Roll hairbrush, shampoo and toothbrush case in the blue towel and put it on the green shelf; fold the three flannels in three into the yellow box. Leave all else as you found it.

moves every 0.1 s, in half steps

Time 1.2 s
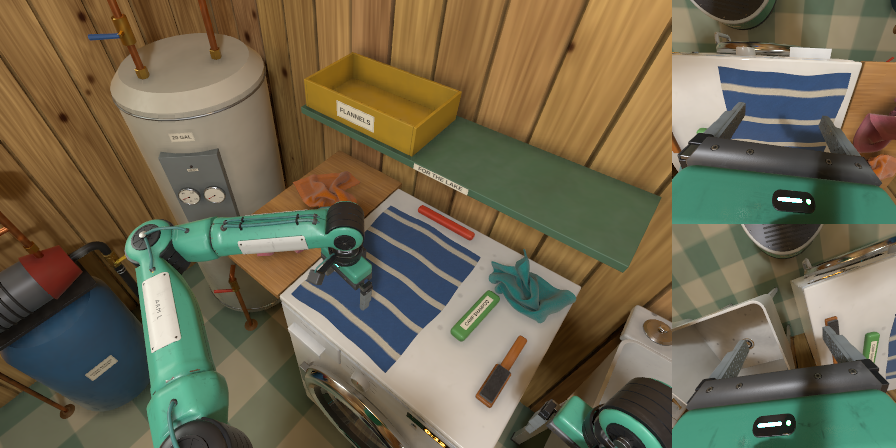C549 R582677278499600500436499577110e624638197 L498692366500600499436500577110e406650365

R500498497 L500498497
B500503501
B500512503
B500524506
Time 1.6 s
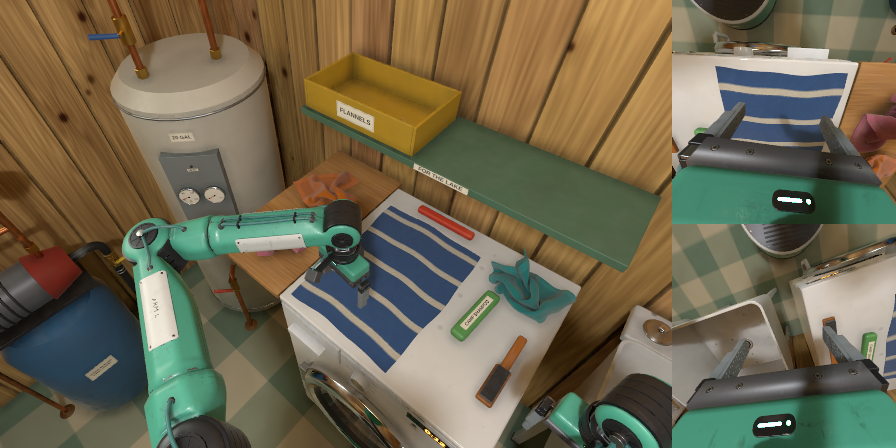C549 R580677280499600501436499577110e622638199 L496691368499600500436500577110e404650366

B500535509
B500544512
B500552515
B500559516
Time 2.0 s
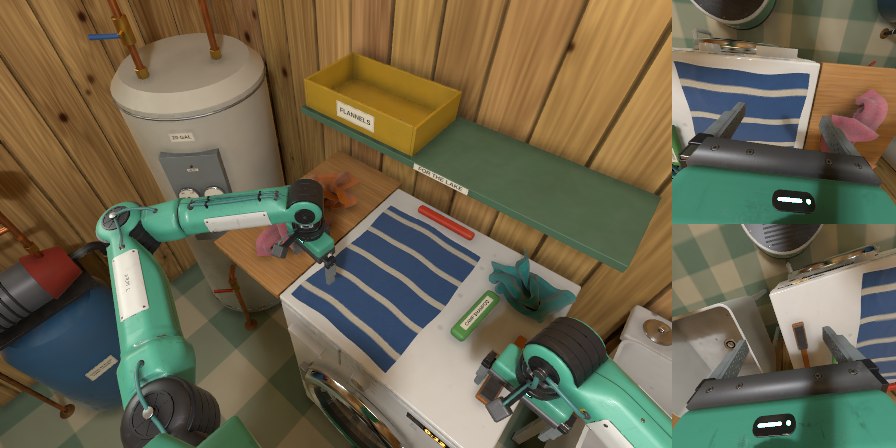C549 R563677301499600500433499574110e611638219 L476692385499600499433500574110e387650378

B500563517
B500565518
B500564518
B500561517
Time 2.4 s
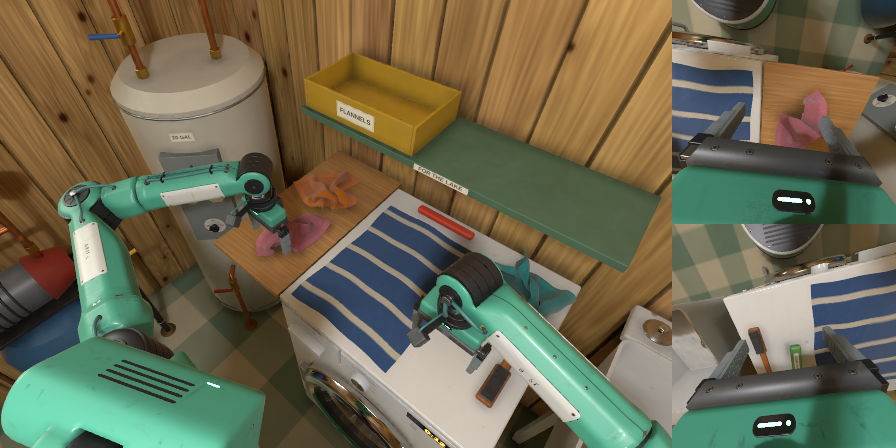C549 R540677328499600500429500571110e592638248 L448692407500600499429501570110e360650394

B500556515
B500550514
B500542512
B500532509
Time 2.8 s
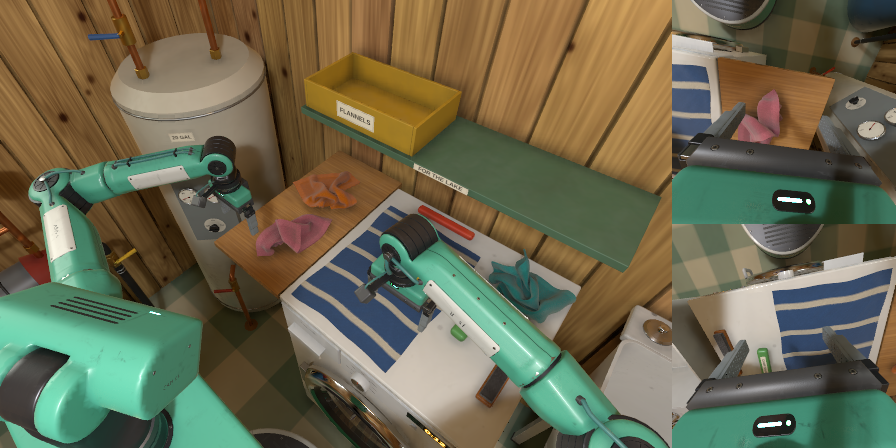C549 R522677346500600500426500568110e577639270 L427692422500600499426501567110e338650407

B500520505
B500508502
hold
hold
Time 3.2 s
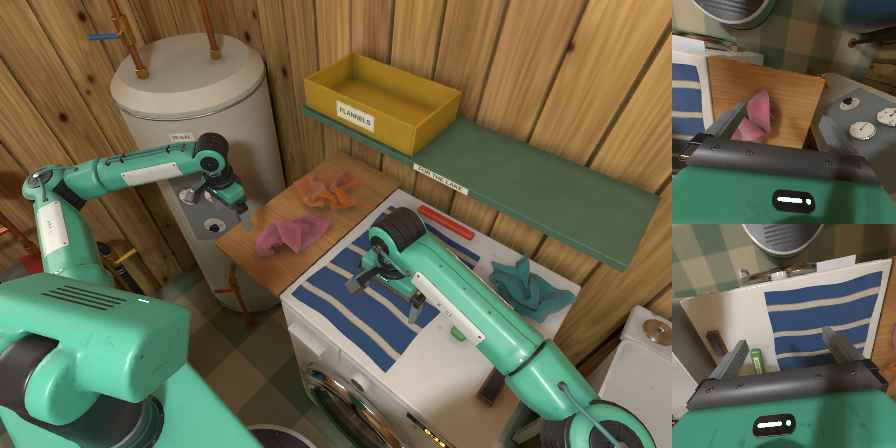C549 R519677348499600500426499567110e573639274 L424692424500600499426500567110e333650409

hold
hold
hold
hold
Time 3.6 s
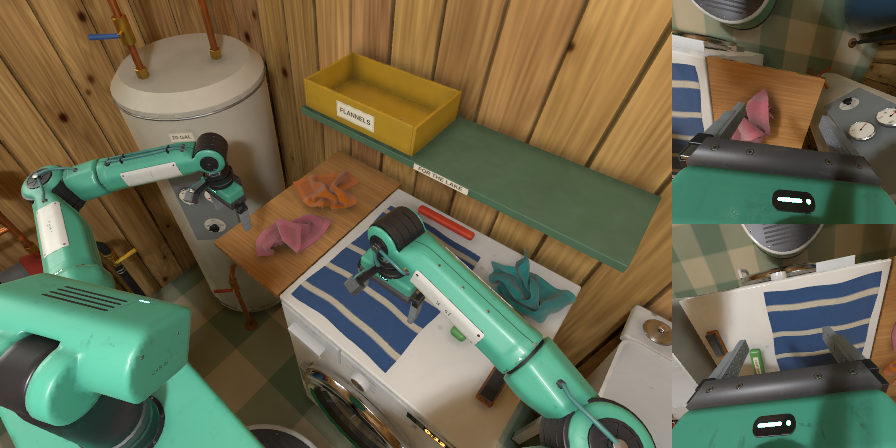C549 R519677349499600500426499567110e573638275 L423692424500600499426501567110e333650409

hold
B500500501
B502500509
L498498499 B506501524
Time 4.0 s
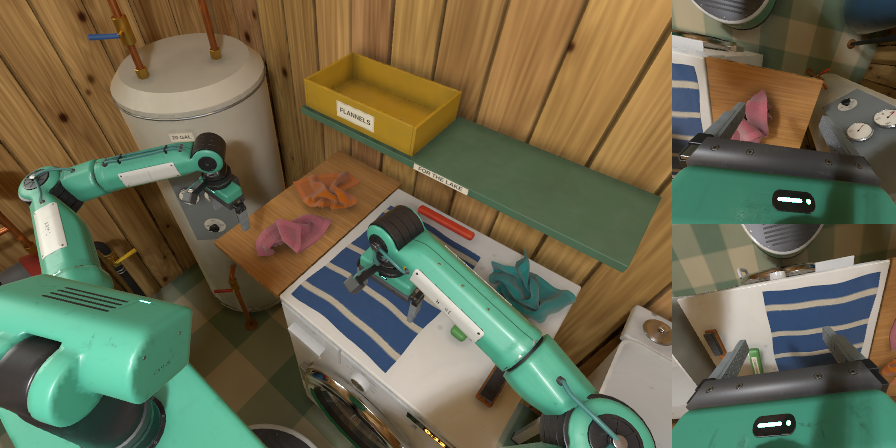C549 R518677351499600500425499566110e573638277 L421692424500600499424500566110e331650408

B510501541
B512502554
B514502561
B514502561
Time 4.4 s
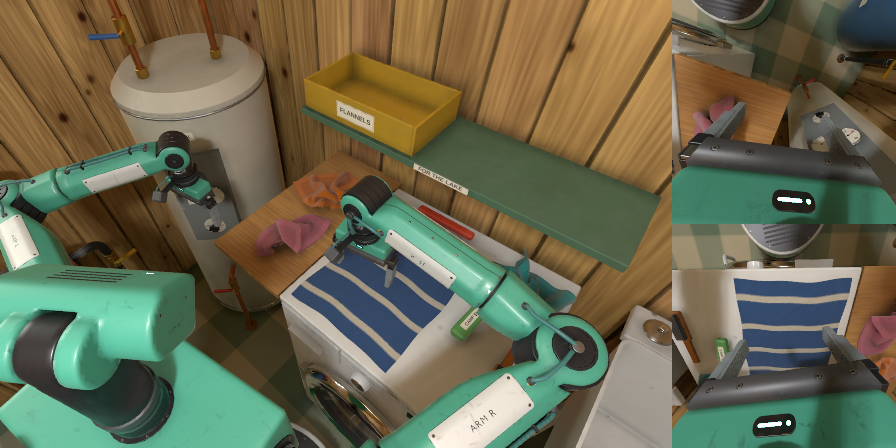C549 R506677371499600500415499552110e573639304 L398692427500600499415500552110e314650397

B512502555
B510502544
B506501528
hold
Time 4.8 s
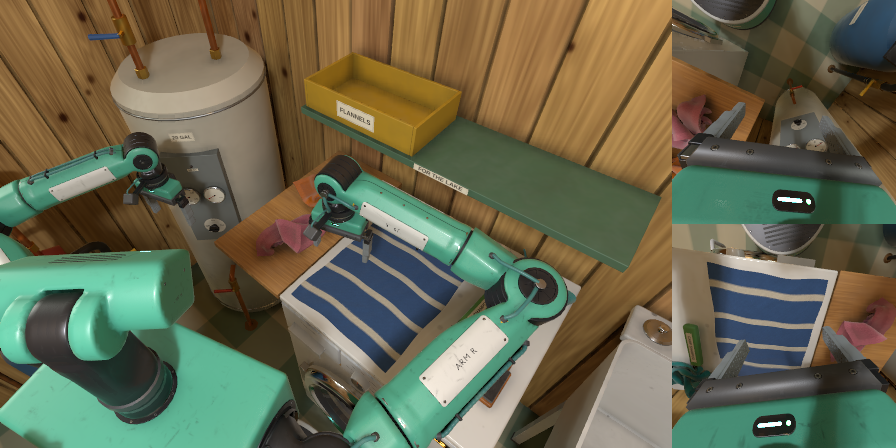C549 R496677383499600500409500542110e569638328 L382692427500600499409501542110e300650386

hold
hold
hold
hold
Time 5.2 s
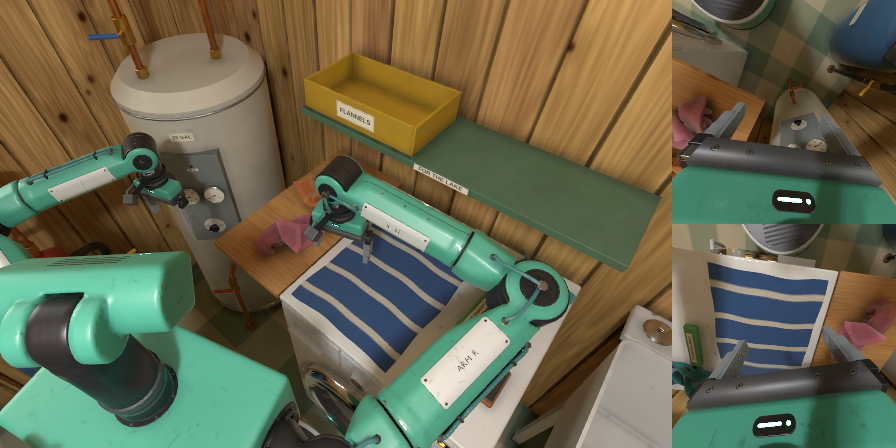C549 R496677382499600500409499542110e569638328 L383692426500600499409500542110e300650385

R520506485500502500500
R544514469500504500494
R566520456500508500500
R575526451500508500493
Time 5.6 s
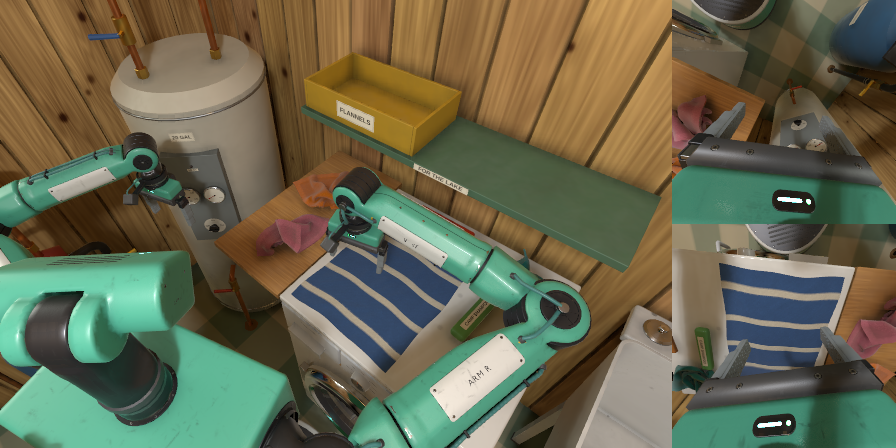C549 R505680377499600500411500545104e575641319 L383692426500600499409500542110e300650385

R579528449500508500500
R579528449500510500496
R579526449500510500500e537520409
R579526449500508500496e531514406
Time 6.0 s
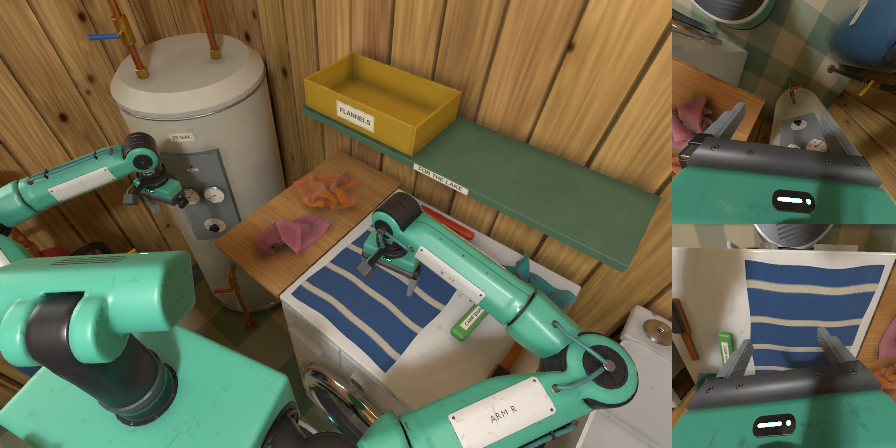C549 R524687365499600501415499552092e585647300 L383692426500600499409500542110e300650385

R580528447500508500500
R578528447500510500496
R579528449498510499500
R579528449498508499496
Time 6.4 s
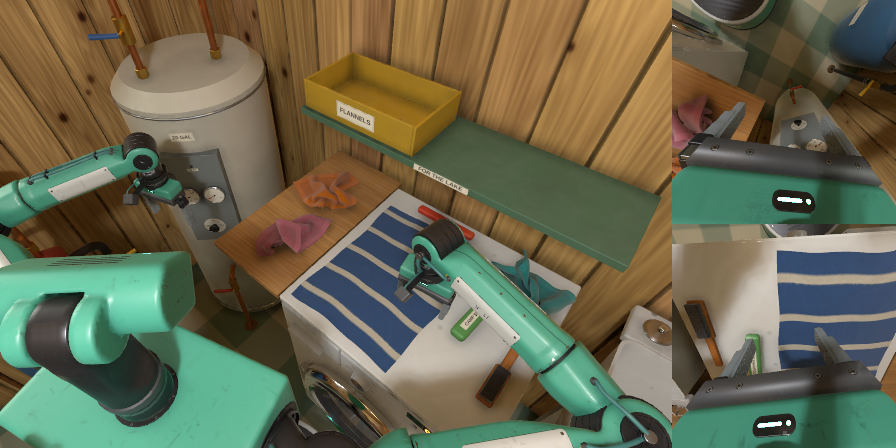C549 R542694354499600500418499558084e589651279 L383692426500600499409500542110e300650385

R576528449500508500500
R576526449501510498496
R579526449501510498500
R579528449500508500496
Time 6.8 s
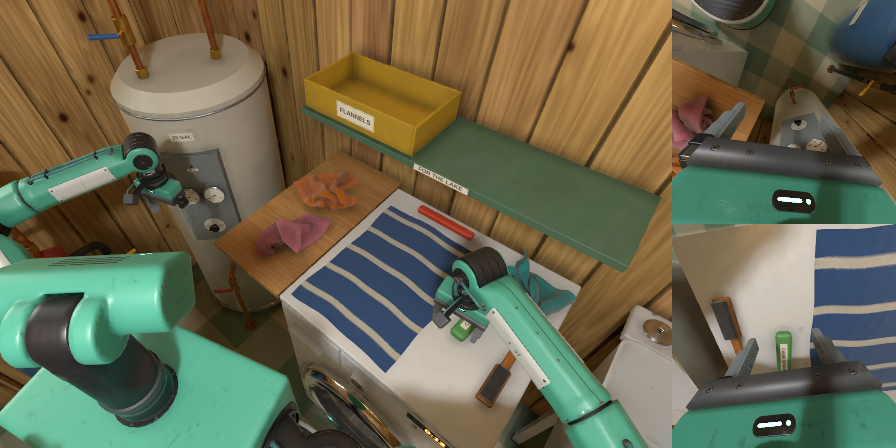C549 R557699345500600501422499563080e590654258 L383692426500600499409500542110e300650385

R578528450498508499500
R578528450498510499496
R576528449500510500500
R573526449500508500500
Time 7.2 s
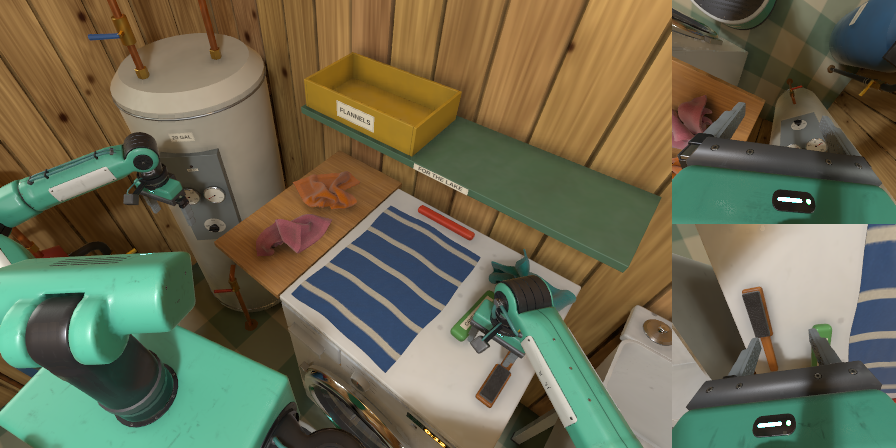C549 R575706334499600500427499568072e587655242 L383692426500600499409500542110e300650385

R558520462501506498500
R539512475500504497500
R519504487498502499500
hold
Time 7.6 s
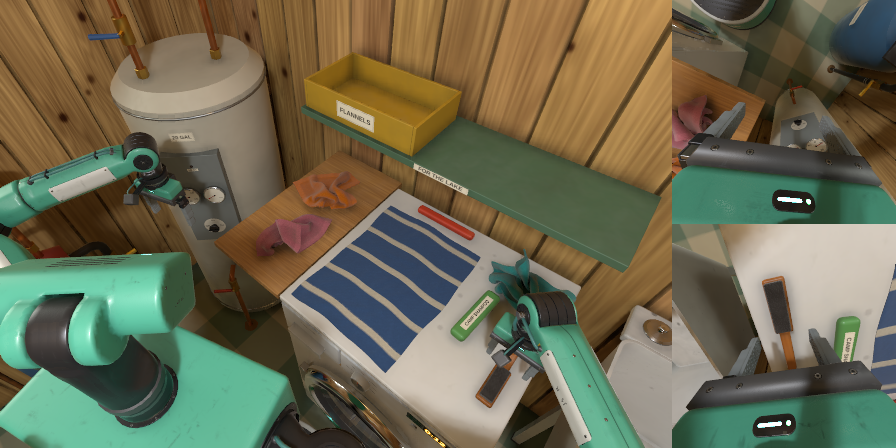C549 R584709328500600500429500570072e585655236 L383692426500600499409500542110e300650386

hold
hold
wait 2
R496498499
hold
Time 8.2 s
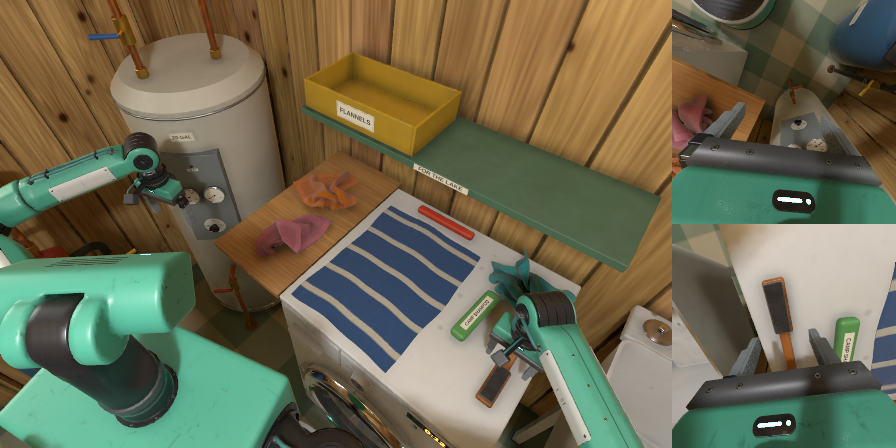C549 R584709328500600500429500570072e585655236 L383692426500600499409500542110e300650386

hold
hold
R498518496
R498540493500498500491
R499558492
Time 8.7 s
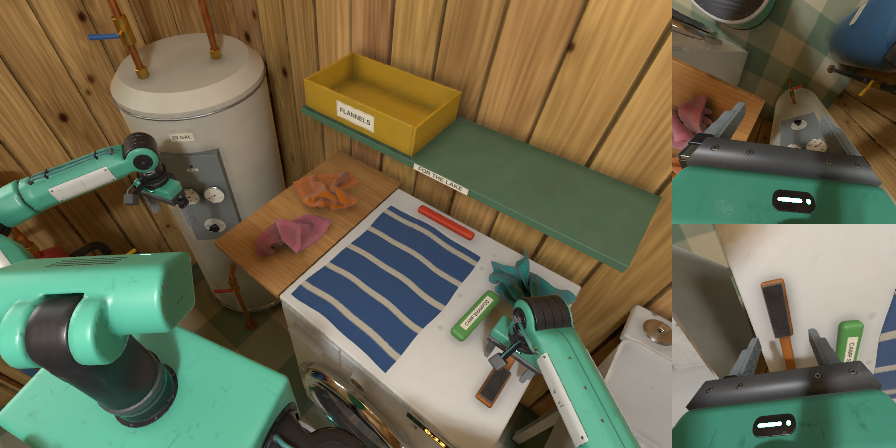C549 R583713328500600500428500570062e585655236 L383692426500600499409500542110e300650386

R499564492502498501500
R499554492
R498536493501498498500
R498516496
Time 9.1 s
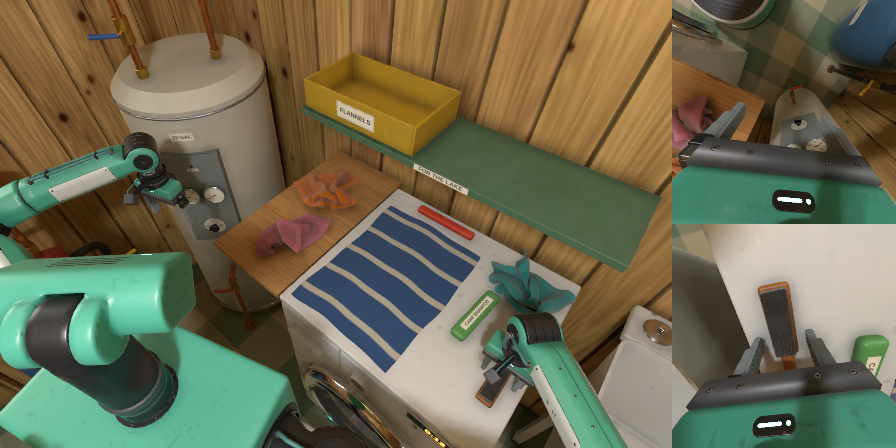C549 R584725326500600500427500569063e584656235 L383692426500600499409500542110e300650386

R498502499500500500497
R498498499
hold
hold
hold
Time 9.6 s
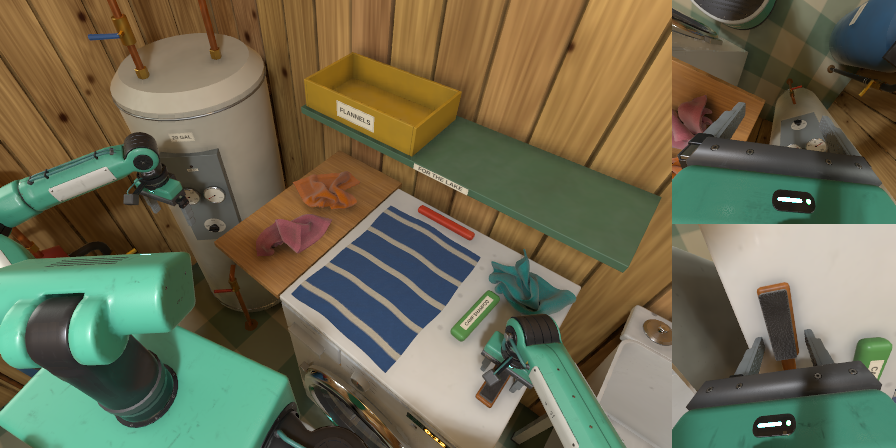C549 R583726326500600500427500569060e584656235 L383692426500600499409500542110e300650386

R498498499500500500497
hold
R498498499500500500497
hold
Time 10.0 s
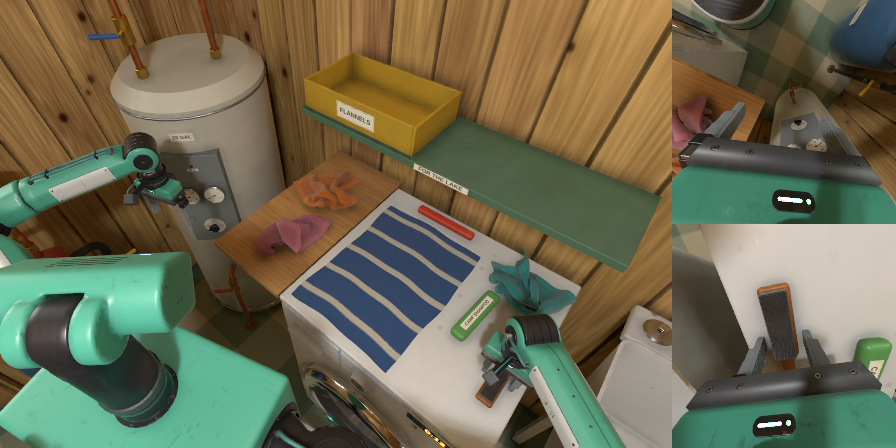C549 R583726326500600500428500569054e584656235 L383692426500600499409500542110e300650386

R500498497501500498497
hold
R498498499500500500497
hold
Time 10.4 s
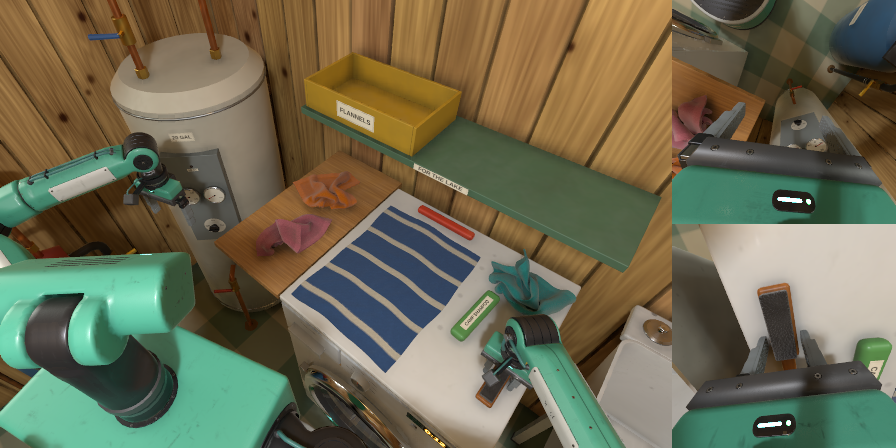C549 R583726326500600500427500569048e584656235 L383692426500600499409500542110e300650386

R500498500500500500497
hold
R498498499500500500497
hold
